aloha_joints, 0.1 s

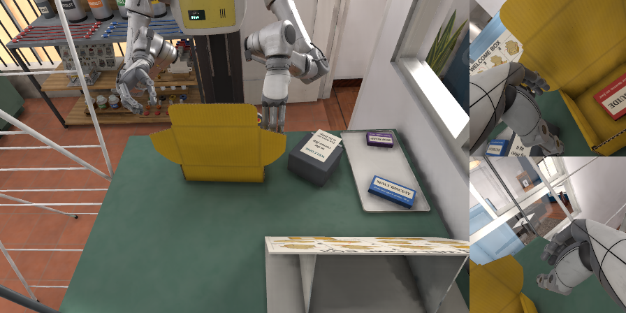R joints 28 22 -32 128 -15 -90 117, 649 -141 200, 72 52 -47, 59 -81 1, 25, tips 15 30 134, 25 71 135, 7 71 135, -12 72 132. L joints 40 31 -21 113 24 -95 32, 698 220 146, 14 3 -99, -98 13 -14, 93, tips 10 4 134, 25 -106 135, 7 -105 135, -12 -106 131. Torso joints 633. Base. Camera 1301 173 690, -66 -7 -75, -3 100 -7
[0.701, 0.536, -0.361, 1.970, 0.417, -1.651, 0.563, 0.90, 0.010, 0.004, 0.134, 0.025, -0.106, 0.135, 0.007, -0.105, 0.135, -0.012, -0.106, 0.131, 0.497, 0.379, -0.555, 2.236, -0.257, -1.573, 2.046, 0.24, 0.015, 0.030, 0.134, 0.025, 0.071, 0.135, 0.007, 0.071, 0.135, -0.012, 0.072, 0.132, 0.633, 0.000, 0.000, 0.000]

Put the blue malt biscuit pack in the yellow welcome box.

[0.673, 0.621, -0.286, 1.947, 0.509, -1.605, 0.462, 0.90, 0.010, 0.004, 0.134, 0.025, -0.105, 0.135, 0.007, -0.105, 0.135, -0.012, -0.106, 0.131, 0.498, 0.378, -0.556, 2.234, -0.258, -1.574, 2.047, 0.24, 0.015, 0.030, 0.134, 0.025, 0.071, 0.135, 0.007, 0.071, 0.136, -0.012, 0.072, 0.132, 0.633, 0.000, 0.000, 0.000]
